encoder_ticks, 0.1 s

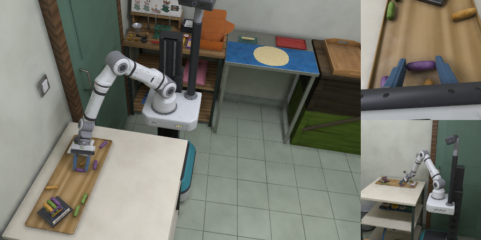R joints 42 41 109 -75 -34 -140, 609 -329 856, 77 4 -64, 5 -100 -1, 52. Torso joints 450. Base. Camera 1472 268 2180, -70 -8 -71, -16 99 5
2524,2509,3291,1192,1658,453,52,450,0,0,2048

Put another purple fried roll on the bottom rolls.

2531,2492,3298,1172,1657,470,51,450,0,0,2048
